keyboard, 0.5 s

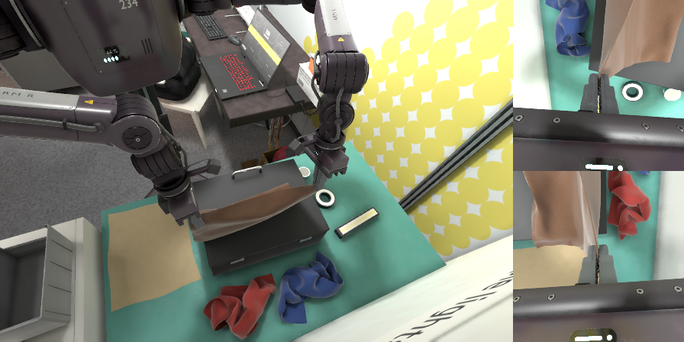R -106 557 243, 25 95 -17, 35 -25 -90, 2. L 191 541 347, 5 97 -24, -35 25 90, 2. Base. Camera 848, 5 82 58, 100 -6 0

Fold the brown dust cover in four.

R> d11 r59 s24 i2 j1 x1 L> d9 r57 s24 i3 j1 x2
